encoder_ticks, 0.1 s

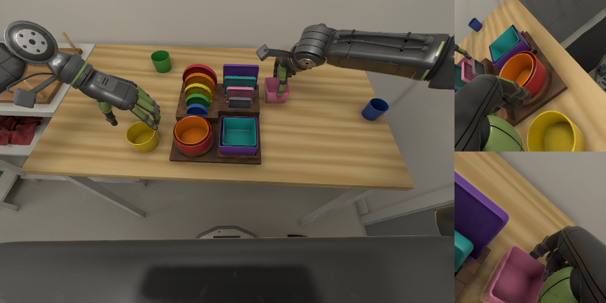R joints 94 40 -107 95 56 -56 69, 586 -170 58, 1 1 -100, 100 1 1, 45, tips 15 7 125, 15 91 127, 6 43 72, -10 40 63, -21 39 57. L joints 69 65 -67 104 115 -76 -61, 405 237 98, 0 -1 -100, 9 100 -1, 93, tips 15 7 124, 21 -102 125, 4 -101 125, -12 -102 121, -28 -101 104. Torso joints 407. Base. Head -1 61. Camera 89 0 508, 49 -1 -87, -1 -100 0
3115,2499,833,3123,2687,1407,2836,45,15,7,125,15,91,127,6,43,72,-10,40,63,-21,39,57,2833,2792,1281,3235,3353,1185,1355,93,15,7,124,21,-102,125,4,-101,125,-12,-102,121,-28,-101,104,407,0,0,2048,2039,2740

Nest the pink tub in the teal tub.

3132,2509,842,3145,2700,1386,2832,30,16,24,124,16,77,127,6,43,69,-10,40,60,-20,40,55,2833,2792,1281,3236,3353,1185,1356,93,15,7,124,21,-102,126,4,-101,125,-12,-102,121,-28,-101,104,407,0,0,2048,2041,2739
